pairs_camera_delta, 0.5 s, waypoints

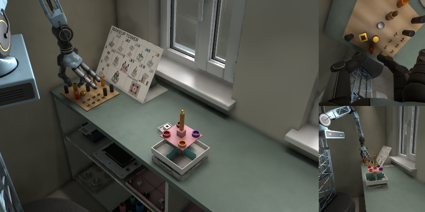R -433 -117 1677, 5 81 58, 97 10 -21, 28, tips 0 -26 176, 30 125 157, 0 25 178, -30 124 158. Base. Camera 1009, 0 -80 -59

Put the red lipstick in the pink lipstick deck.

position x=+3 y=+35 z=+25 rotation rx=+0.0 ry=+0.0 rz=+0.1 grip=-10 thumb thumb_x=+0 thumb_y=+5 thumb_z=+0 index index_x=+0 index_y=+0 index_z=+0 middle middle_x=+0 middle_y=-5 middle_z=+0 ring ring_x=+0 ring_y=+1 ring_z=-1 | base forward=+0 left=+0 turn_left=+0.0
